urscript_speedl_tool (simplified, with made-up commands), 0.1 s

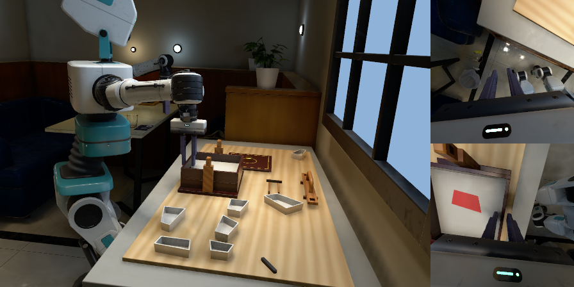R -88 433 1242, 1 100 0, -99 1 17, 26. L -245 336 1757, 0 100 0, 40 0 -92, 28. Base. Camera 519, 1 27 96, 100 -4 0

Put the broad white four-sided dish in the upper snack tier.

right: speedl(in_tool([-0.003, -0.017, -0.113, 0.00, 0.00, 0.00]), a=5)
right: rq_move(204)
left: speedl(in_tool([0.000, 0.000, 0.000, 0.00, 0.00, 0.00]), a=5)
left: rq_move(199)
set_base([0.000, 0.000, 0.00])
